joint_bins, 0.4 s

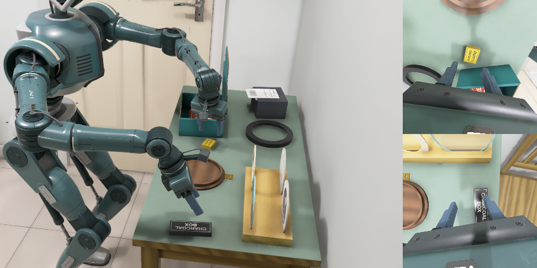R joints 80 61 -80 76 -92 62 -10, 601 -407 74, 44 15 -88, 38 -92 3, 62. L joints 89 -6 -93 51 81 -98 135, 548 -8 65, 5 25 -97, -98 19 0, 55. Torso joints 351. Base. Camera 808 -1351 858, -18 84 -51, 97 24 5

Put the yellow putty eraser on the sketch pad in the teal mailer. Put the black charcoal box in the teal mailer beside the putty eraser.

126 129 129 119 127 126 146 143 128 128 128 128 128 128 128 128 128 128 128 128
